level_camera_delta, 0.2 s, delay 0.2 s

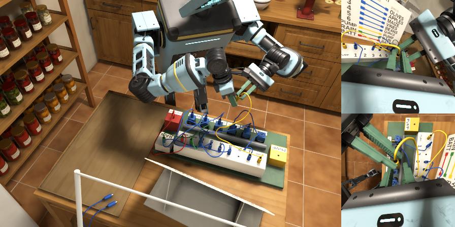R 253 758 776, 44 90 -2, -4 0 -100, 28. L 278 731 778, -71 42 -57, -70 -35 62, 13. Base. Camera 1023, 1 73 68, 100 -1 0

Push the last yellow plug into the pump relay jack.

R500500500 L501500500500500500487 B500500500
